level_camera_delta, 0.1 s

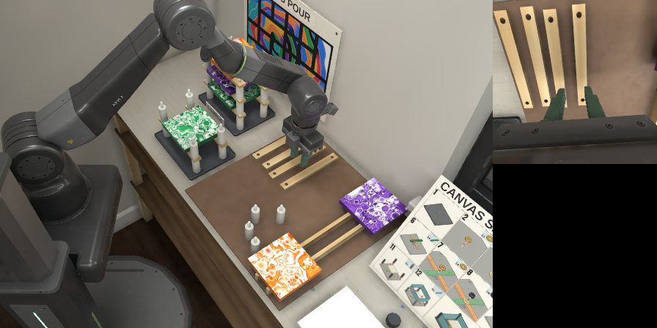R 148 1036 858, -1 100 0, 60 0 -80, 31. Base. Camera 1919, 0 78 63, 100 0 0

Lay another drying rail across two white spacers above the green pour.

R522511499500502499500 B500500500
